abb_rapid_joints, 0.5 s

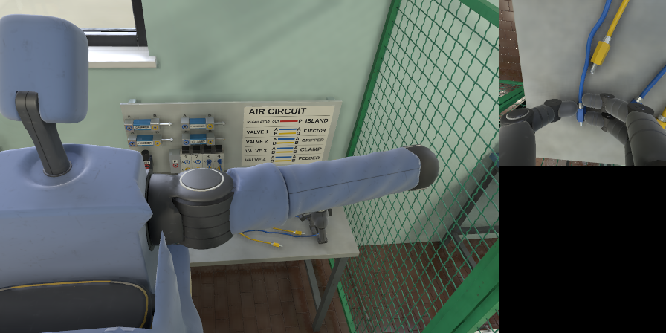R joints 76 76 -121 95 -48 -15 105, 515 -713 4, 0 -13 -99, 100 5 -1, 8, tips 0 -19 159, 15 8 160, -15 14 160. Torso joints 914. Base. Camera -428 -253 1289, 73 -11 -68, -11 -99 5
MoveAbsJ [76.2,76.1,-120.8,95.3,-48.4,-14.7,104.9], vmax, fine, tool0;
g_MoveTo 8.0;
Set_thumb [0.0,-19.5,159.1];
Set_index [15.2,8.0,159.8];
Set_middle [-15.2,14.0,160.4];
Set_torso [914.1];
Set_base [0.0,0.0,0.0];

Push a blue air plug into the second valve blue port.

MoveAbsJ [77.8,78.0,-119.5,97.5,-51.6,-15.2,104.8], vmax, fine, tool0;
g_MoveTo 0.0;
Set_thumb [0.0,-14.6,157.1];
Set_index [15.2,5.5,158.9];
Set_middle [-15.2,11.0,159.4];
